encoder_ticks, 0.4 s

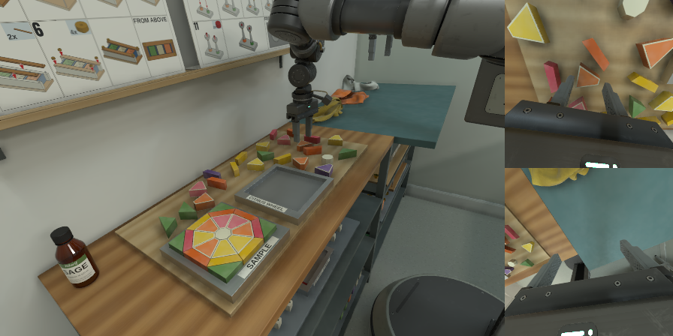R joints 127 27 -121 96 -75 31 154, 546 -253 274, 0 0 -100, 0 -100 0, 110. L joints 100 17 -117 86 -66 11 161, 571 168 65, 0 0 -100, -3 100 0, 53. Torso joints 729. Base. Camera -9 827 420, 71 -52 -47, -63 -77 -10
3495,2357,670,3135,1199,2404,3796,110,3182,2242,716,3030,1292,2169,3883,53,729,0,0,2048

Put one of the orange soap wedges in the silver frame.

3496,2358,671,3137,1199,2403,3797,110,3152,2236,711,3014,1306,2148,3875,53,729,0,0,2048
